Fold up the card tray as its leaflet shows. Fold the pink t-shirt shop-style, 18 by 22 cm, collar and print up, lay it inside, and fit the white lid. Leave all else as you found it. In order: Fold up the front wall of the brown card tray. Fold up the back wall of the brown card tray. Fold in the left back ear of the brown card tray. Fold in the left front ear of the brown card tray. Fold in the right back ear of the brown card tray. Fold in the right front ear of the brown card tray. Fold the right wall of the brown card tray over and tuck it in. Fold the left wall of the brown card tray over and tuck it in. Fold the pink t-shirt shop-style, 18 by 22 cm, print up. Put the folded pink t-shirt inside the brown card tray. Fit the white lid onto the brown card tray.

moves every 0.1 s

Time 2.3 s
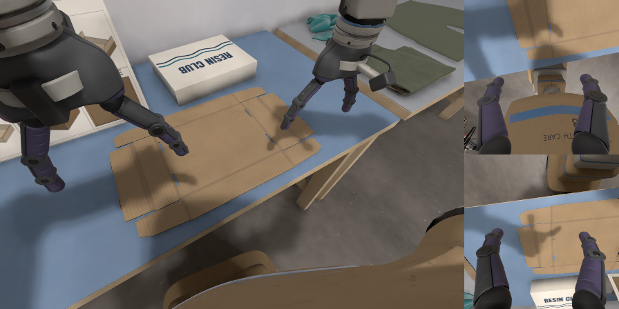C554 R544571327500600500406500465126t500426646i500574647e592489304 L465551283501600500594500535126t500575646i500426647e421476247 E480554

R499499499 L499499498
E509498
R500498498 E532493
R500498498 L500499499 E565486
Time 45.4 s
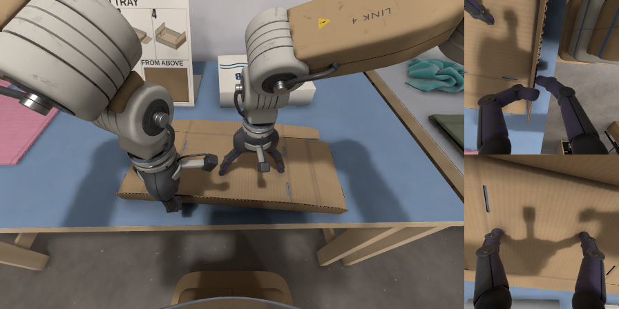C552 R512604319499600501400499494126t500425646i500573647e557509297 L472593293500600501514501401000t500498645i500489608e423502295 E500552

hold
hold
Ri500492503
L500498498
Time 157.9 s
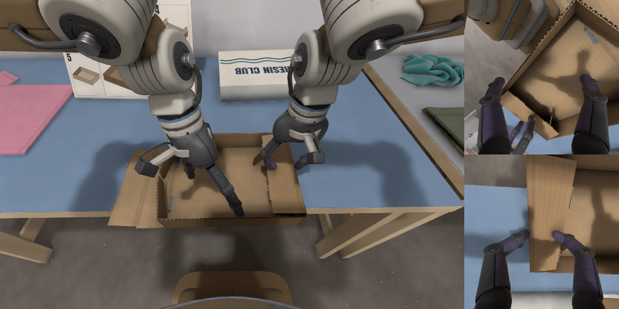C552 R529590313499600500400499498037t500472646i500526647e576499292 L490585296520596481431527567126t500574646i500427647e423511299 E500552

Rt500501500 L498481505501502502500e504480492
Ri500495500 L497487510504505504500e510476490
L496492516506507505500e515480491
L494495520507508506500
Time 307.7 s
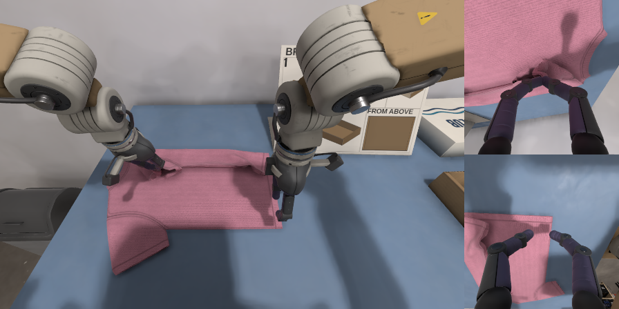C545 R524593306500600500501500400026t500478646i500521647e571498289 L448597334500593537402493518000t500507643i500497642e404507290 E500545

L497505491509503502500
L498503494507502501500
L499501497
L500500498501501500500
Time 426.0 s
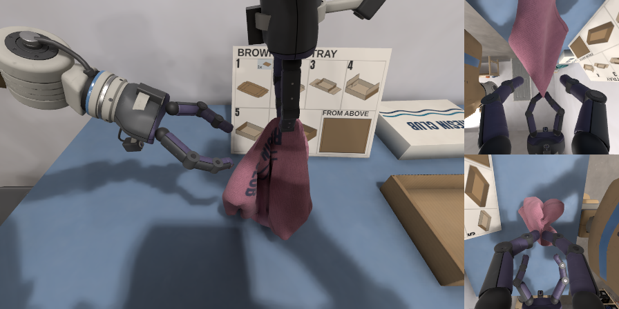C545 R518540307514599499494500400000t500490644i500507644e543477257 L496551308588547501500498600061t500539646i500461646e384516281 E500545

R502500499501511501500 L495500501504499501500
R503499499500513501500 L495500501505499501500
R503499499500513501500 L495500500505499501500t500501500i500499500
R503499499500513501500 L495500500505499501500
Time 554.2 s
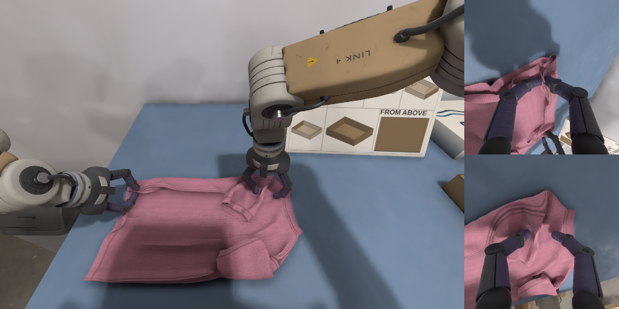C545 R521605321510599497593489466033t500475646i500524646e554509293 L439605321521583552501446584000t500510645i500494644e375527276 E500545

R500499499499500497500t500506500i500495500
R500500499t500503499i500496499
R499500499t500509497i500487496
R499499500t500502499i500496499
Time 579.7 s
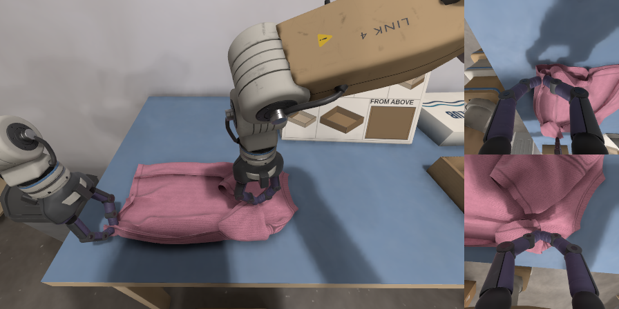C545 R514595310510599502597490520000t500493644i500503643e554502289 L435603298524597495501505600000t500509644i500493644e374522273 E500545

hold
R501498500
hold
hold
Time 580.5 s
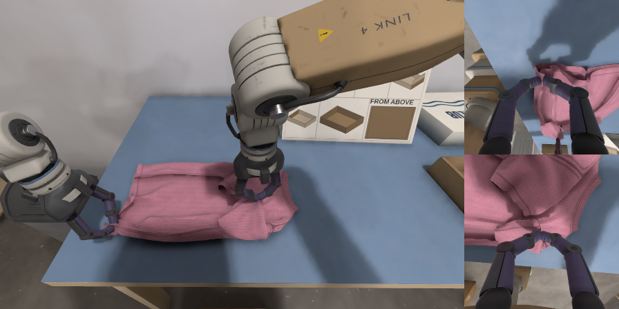C545 R515594312510599502597490520000t500493644i500503643e554501289 L435602299525597494501506600000t500509644i500493644e375521274 E500545

R503492509 L501495508496500501500
R503490511 L501494510495500501500
R503490512 L501493511494500501500
R503492512500499500500 L501494511493500500500
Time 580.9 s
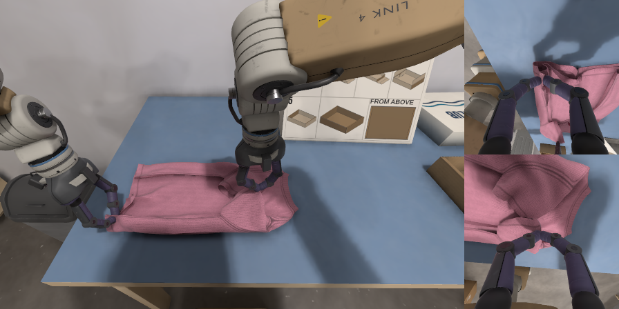C545 R516591316510599502598490520000t500493644i500503643e553500288 L435600303524596486501514599000t500509644i500493644e379520278 E500545

R504496512500498500500 L501497510493500500500
R504500512500497500500 L501500510492500501500
R503502512501497500500 L501502510491500501500e522498518
R503502513501497500500 L501502510492500500500i500516492e524497517
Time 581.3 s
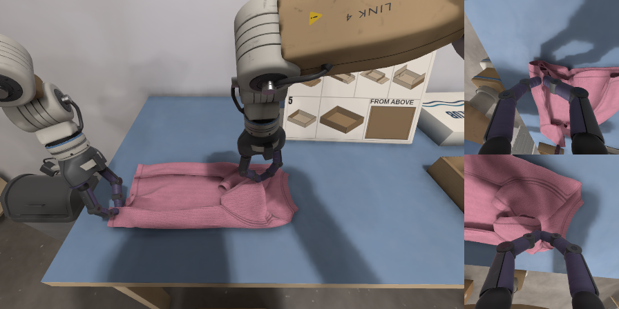C545 R517591322510599502597490523000t500493644i500503643e552501288 L435600308524594474501526596000t500509644i500493644e386519284 E500545

R503503512500497500500 L501502509492500500500e524497516
R503506511500497500500 L501503508493500500500e525497515
R502507510501497500500 L500503507493500501500e527501516
R502507510501497500500 L500503507493500501500
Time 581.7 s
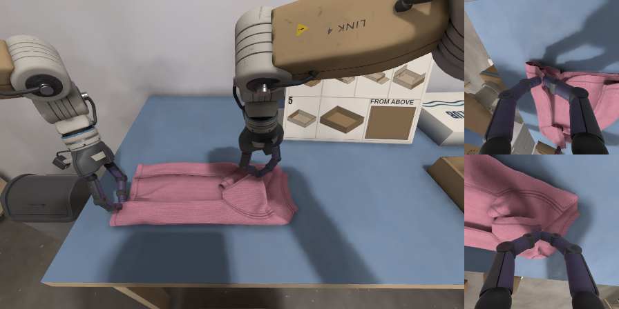C545 R517594328510599503595490528000t500493644i500503643e550504289 L435602312523590463501538593000t500509644i500493644e396518290 E500545

R502506508 L501503505494500500500
R501504505500498501500 L502502503496500500500
R501501502
R502499500501500500500
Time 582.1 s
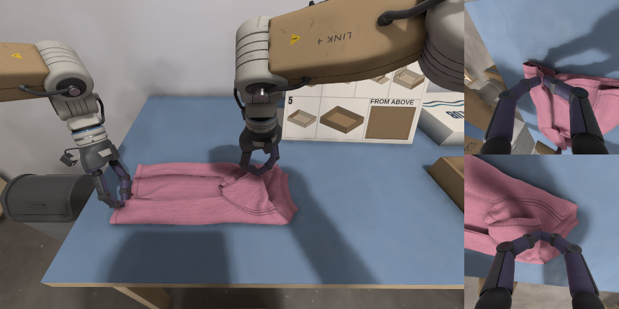C545 R517596331510600503595490531000t500493644i500503643e549506290 L435603313524587457501544590000t500509644i500493644e402519294 E500545

hold
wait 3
R501499498 L501499498
hold
hold
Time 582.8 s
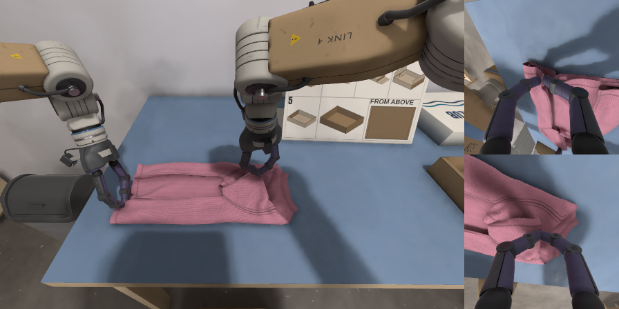C545 R518596331510599503595489530000t500493644i500503643e549506290 L435603313523587457501544590000t500509644i500493644e402519294 E500545

L501499498499500500500
hold
L501498498500500500500
L501498499
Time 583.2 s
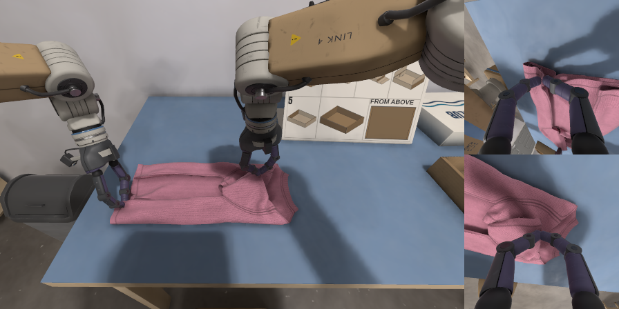C545 R518596331510599503595490530000t500493644i500503643e549506290 L435603313524587457501544590000t500509644i500493644e403519294 E500545

R501500500 L501499501
R502501503500500501500e497509504 L501499503
R502503506499500501500e498513505 L501499505499500500500
R502504506499500501500e497513505 L501499505
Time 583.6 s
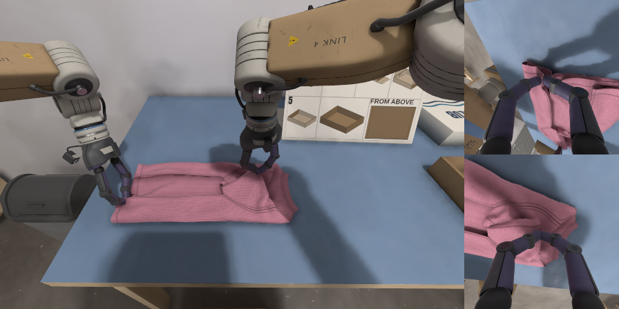C545 R518597333509600502595491530000t500493644i500503643e548509291 L435603316524587456501545589000t500509644i500493644e405519295 E500545

R502505505500500501500e497512505 L501500505
R501507504500500501500 L501501504499500500500
R502509503500500501500 L501503503
R501508502500500501500 L502503502
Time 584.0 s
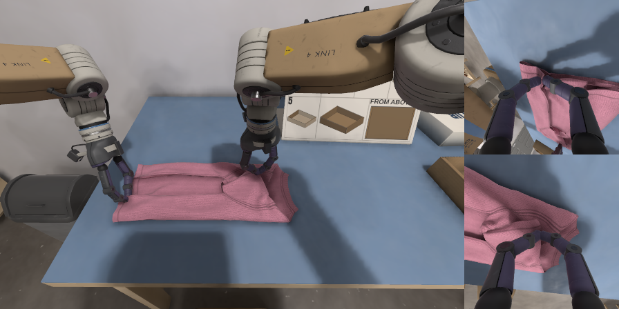C545 R518601335508600502595492530000t500493644i500503643e548513293 L435605318524586455501546589000t500509644i500493644e410521297 E500545

R501506502 L501502500499500500500
R501503500500500501500 L501500499
R501501499
L501499498
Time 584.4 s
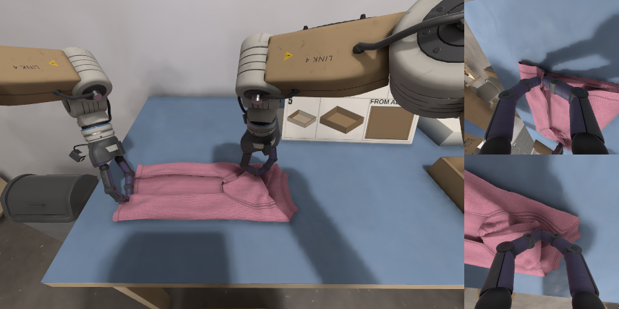C545 R518603336507600502595493530000t500493644i500503643e548515293 L435605318524586454501547588000t500509644i500493644e412522298 E500545

hold
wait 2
Rt500522486i500471480 L501498498501500501500t500492496i500513494
Rt500510495i500488494 L501498498502500501500t500498500i500504499
Rt500496501i500506502 L502499498503500500500t500505502i500495502
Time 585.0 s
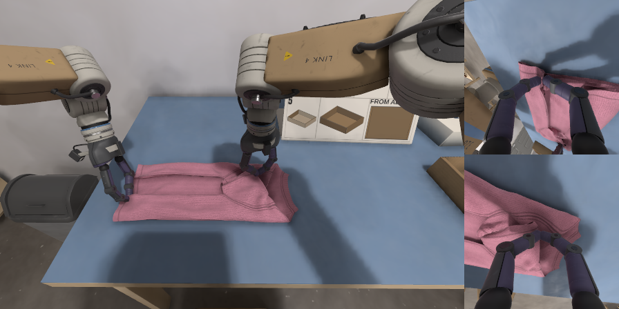C545 R518603336507600502595493530000t500492644i500503643e548515293 L435605319523587456501545589001t500510645i500492644e411522297 E500545

R501499499500500501500t500493502i500511504 Lt500506502i500492503
Rt500493502i500511503 L501498498502500500500t500508501i500490502
Rt500495501 L501498498503500500500t500508501i500494501
Rt500497500i500505500 L501499498503499500500t500508501i500497500
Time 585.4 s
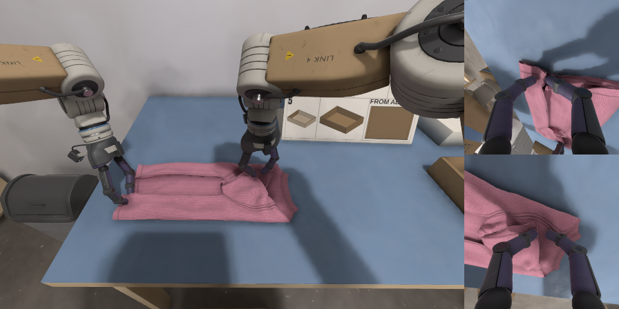C545 R518603336506600502595494530012t500485646i500514646e548515294 L435605319524588459501542591015t500515645i500483647e407521296 E500545

R501499498500501501500t500498500i500503500 L501499498503499500500t500507502
Rt500498500 L501499498503500500500t500507502i500499500
L501498499503500500500t500507502
R501498499500500501500t500498500i500502500 L500498499503500500500t500508502i500499500
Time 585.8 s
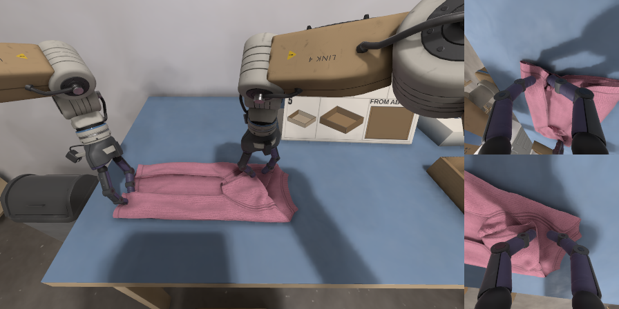C545 R518603336505600501595495529017t500483646i500516646e549515294 L435605319524590463500538593019t500519645i500483647e403520294 E500545

R501497499t500499500 L500498499504500500500
Rt500499500 L501497498504500500500t500506502i500499500
R501497498500501501500 L501497498504500500500
Rt500499500i500501500 L501496499504500500500i500499500
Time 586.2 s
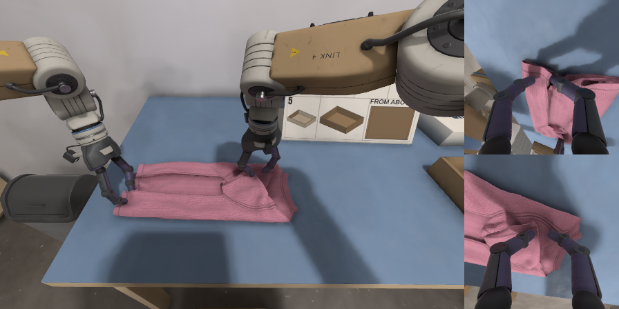C545 R518602336504600501596496529019t500481646i500518646e550514294 L435604319524592468501532595025t500523647i500482647e399519292 E500545

R502497498500501500500t500499500 L501496499504500501500
R502496498500502500500t500499500i500502500 L501495499504499501500t500501500
R502493498500505501500t500499500 L501492498504497502500t500496499
R503490497500507502500t500499500 L501489497505496503500i500499500
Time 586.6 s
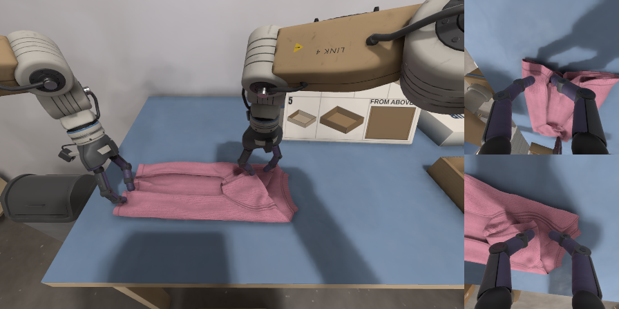C545 R518600336503600501597497524022t500480646i500520646e551514294 L435602319523594475497526596024t500522647i500481647e396518290 E500545

R503489497500507502500 L502488496505495503500
R503490497500507501500t500499500i500501500 L502489497505495503500
R503490497500508501500 L501489497505495503500
R503490497500508501500t500499500 L501488497505495503500
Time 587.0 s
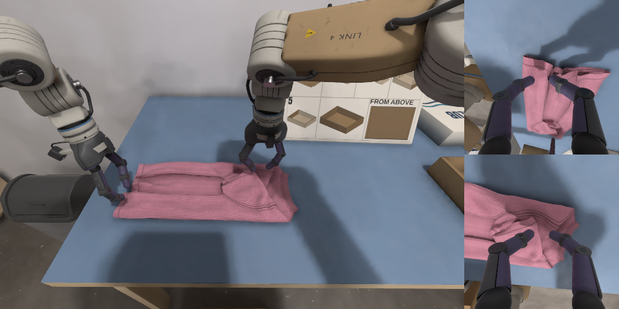C545 R519596335501600501599499513024t500479646i500520646e554511294 L435598319520597484489518598023t500521646i500480647e391516287 E500545

R503490497499508501500 L502488497505495503500
R503490497499509501500t500499500i500501500 L502489497504495503500e499491495
R505493496500512501500t500499500 L503490496504493504500
R507495494500515500500t500498500i500502500 L505491495505490504500i500499500
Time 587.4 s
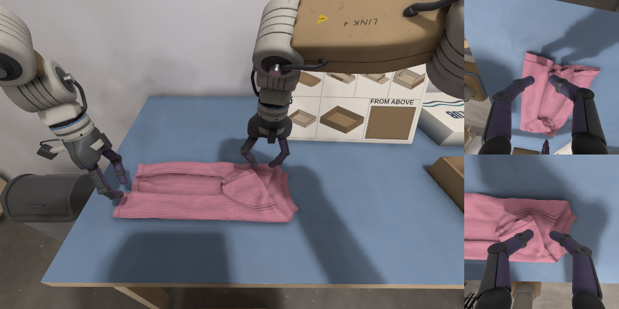C545 R520593334500600500600500496026t500478646i500521646e556510293 L436594318516598493478511597023t500521646i500480647e390512284 E500545

R507496494500516500500 L506491494505489503500
R507497494500517500500 L505491494505489503500
R507497494500517500500t500499500i500501500 L505491494506489504500e502490496
R508496494500517500500t500499500i500501500e505497499 L506491494506489504500t500501500e505486496
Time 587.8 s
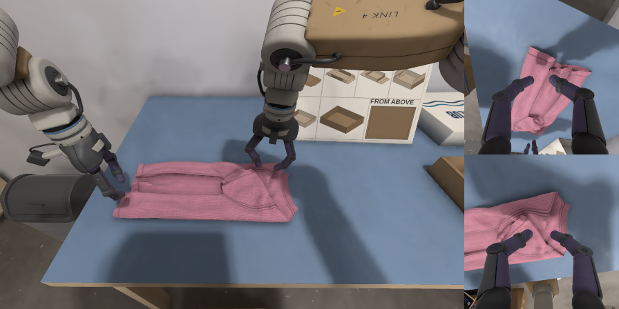C545 R522592332500600500596500471029t500476646i500523646e560509294 L438590316511599504462501592024t500521646i500479647e389509281 E500545

R507496494500517500500t500499500i500501500e505495499 L506491494505490503500e506488497
R507496494500517500500t500499500i500501500e505496499 L506491494505490503500
R507498494500517500500i500501500 L506493495504489502500
R507500494500517500500t500499500i500501500 L506495494503489501500i500499500
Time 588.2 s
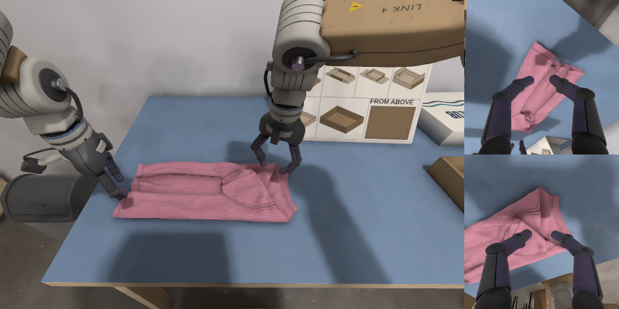C545 R525591330500600501585500447032t500475646i500524646e564507294 L440588314506599512447493585025t500522646i500479647e391504280 E500545

R506500495500517500500i500501500 L506496495503489501500
R506500495500518500500t500499500i500501500e505500500 L507496495503489500500
R506500494500518500500i500501500e504498499 L507496495503489500500
R506500494500517500500t500499500i500501500e504498499 L506495494503489500500t500501500e509491500
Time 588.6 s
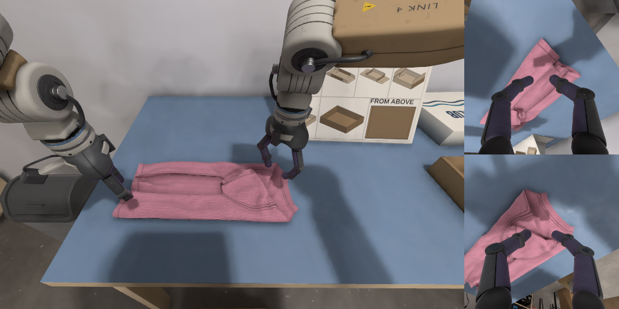C545 R527591329500600500568500427034t500474646i500525647e567507294 L442586313503598517434489574026t500522646i500479647e393502280 E500545

R506501495500517500500e505501501 L507495495503489500500
R506501495500517500500e505503502 L506496495503489500500
R505502495500517500500e505504502 L506497495502490500500
R505501495500516500500e504502501 L505498495502491499500i500499500
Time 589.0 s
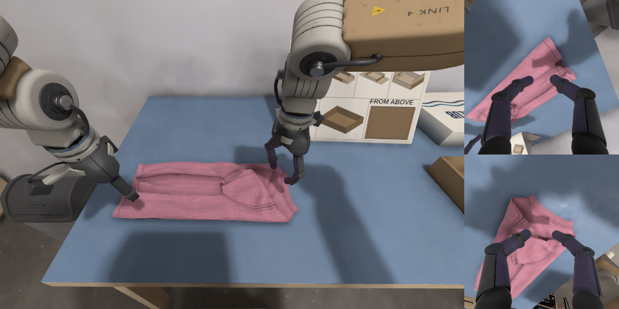C545 R529593327501600501547500412035t500474646i500525647e570507294 L444585311500598521423486562027t500522647i500479647e396499281 E500545

R504502495500516500500e503502501 L505499496502492498500
R503502496500516500500e502503501 L505499497501492498500
R503503497500515500500e501502501 L505498497501492498500
R503503497500515500500e501500500 L505498497502492498500t500501500
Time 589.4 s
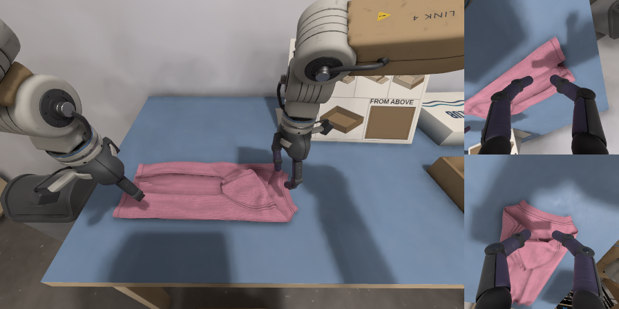C545 R531594326501600500525500403035t500474646i500525647e572508294 L446585310500597524415488552028t500522647i500478647e398499281 E500545

R503502496500515500500 L505499496502492498500
R503502496500515500500 L504499496501492498500
R503502497500512501500 L504499497501494499500
R502502497500508501500 L503499498501496499500
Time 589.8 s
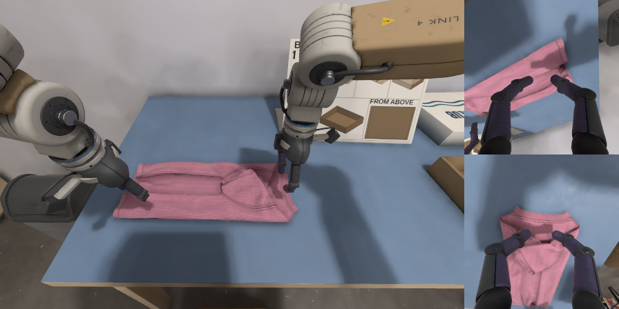C545 R531596325500600500505500400035t500474646i500525647e574509295 L448586309500597525410488543029t500523647i500478647e400498282 E500545

R501500498500504500500
hold
hold
R501499499
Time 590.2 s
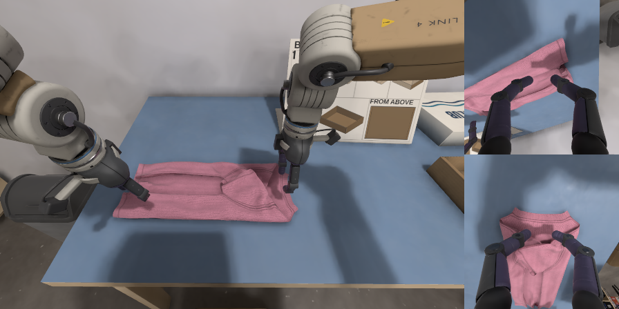C545 R531596325500600500503500400035t500474646i500525647e574509295 L448585309500597526410489542029t500523647i500478647e400498282 E500545

R501501499500501500500
R501509499
R501517500500502500500
R501521501500502500500
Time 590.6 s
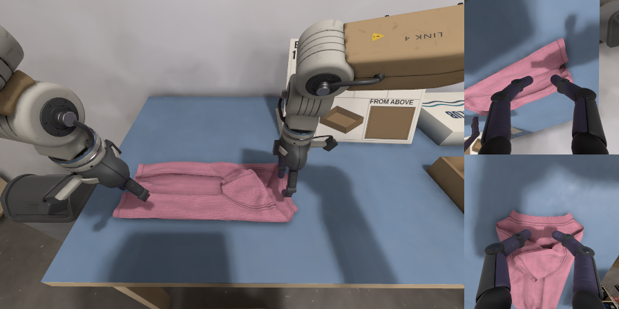C545 R532601325501600500500500400035t500474646i500525647e574512296 L448585309500597526410489542029t500523647i500478647e400498282 E500545

R501520501500502501500
R501512499
hold
R501499498501500500500
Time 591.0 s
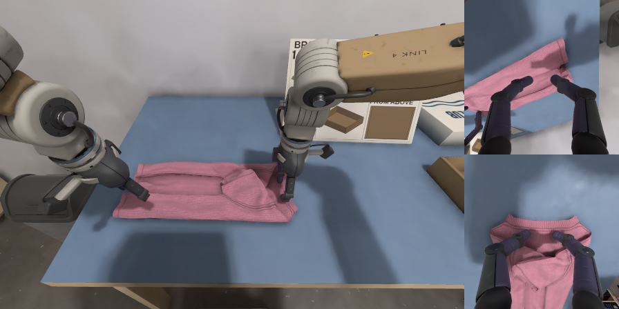C545 R532606325500600500499500400035t500474646i500525647e574516297 L448585309500597526410489542029t500523647i500478647e399498282 E500545

R500498499
hold
R500499499
R501500499
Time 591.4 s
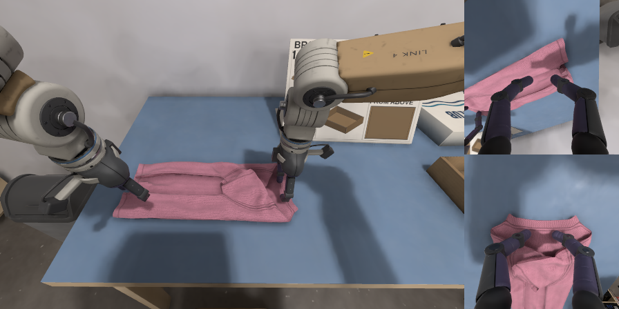C545 R532606326500600500499500400035t500474646i500525647e574516297 L448585309500597526410489542029t500523647i500478647e400498282 E500545

R501500499
R501500499
hold
R501501499
R503501499
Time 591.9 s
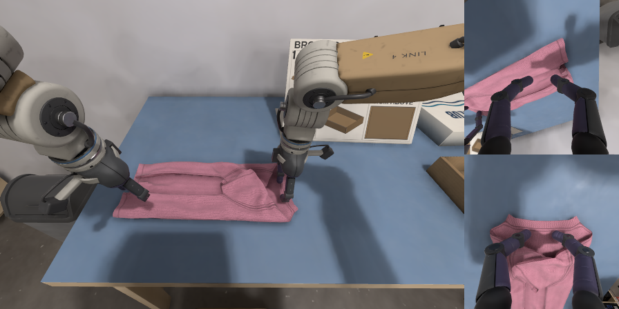C545 R532607326500600500499500400034t500474646i500525646e574516297 L448585309500597526410489542029t500523647i500478647e400498282 E500545

R507501499
R511501498
R515500498
R519500499t500499500i500501501
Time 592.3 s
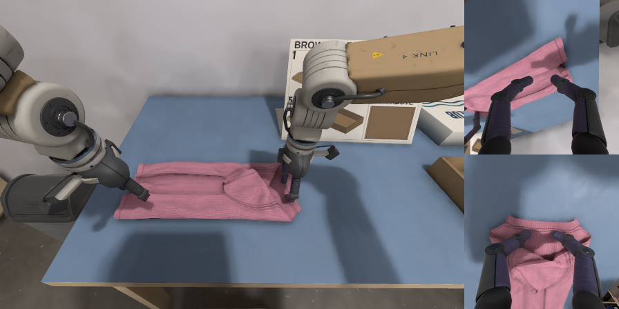C545 R536607326500600500499500400034t500474646i500525646e578516297 L448586309500597526410489542029t500523647i500478647e400498282 E500545

R523500499i500502501
R525500498
R525500498
R524500498
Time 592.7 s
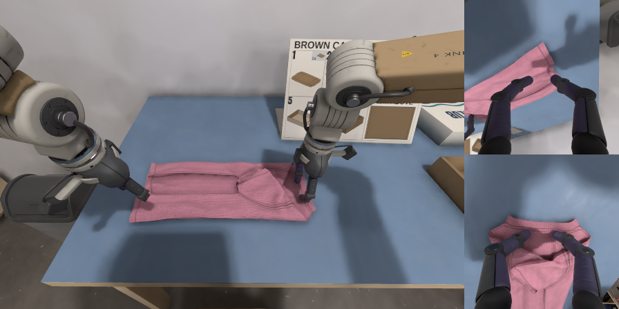C545 R545606325500600500499500400035t500473646i500525646e586516295 L448586309500597526410489542029t500523647i500478647e399498282 E500545

R524500499
R524500499i500502501
R524500498
R525500498
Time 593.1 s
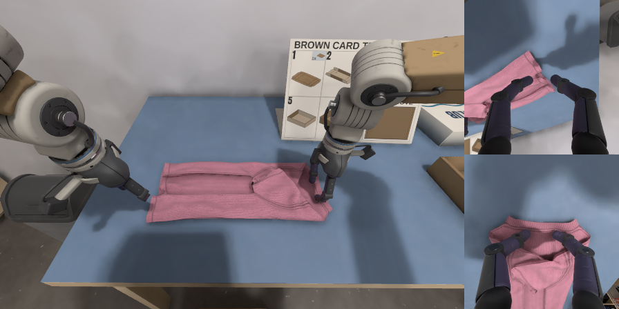C545 R555606325499600500499500400035t500473646i500526647e594516293 L448585309500597526410489542029t500523647i500478647e399498282 E500545

R525500499
R524500499
R524500498
R524500498
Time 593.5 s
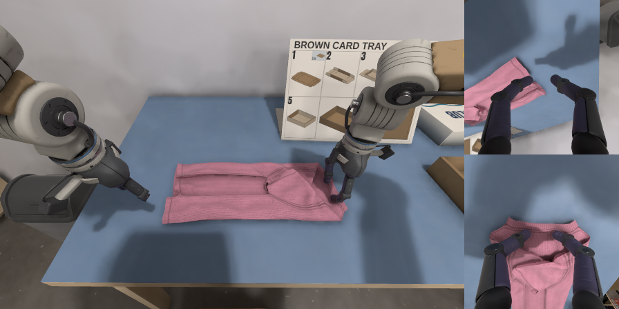C545 R565606325499600500499500400036t500473646i500526647e601516290 L448585309500597526410489542029t500523647i500478647e399498282 E500545

R525500498
R524500498
R524500499
R524500499
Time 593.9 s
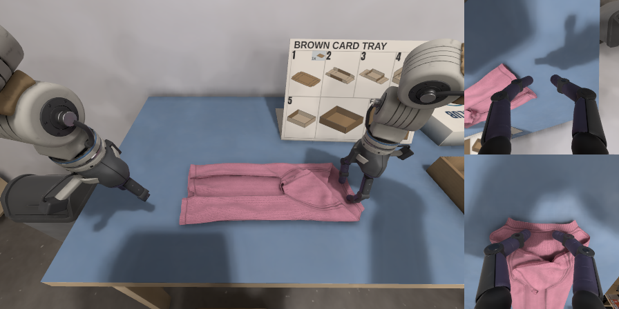C545 R575606325499600500499500400036t500473646i500526647e607516286 L448585309500597526410489542029t500523647i500478647e399498282 E500545

R523500498
R520500498
R516500499
R512500499
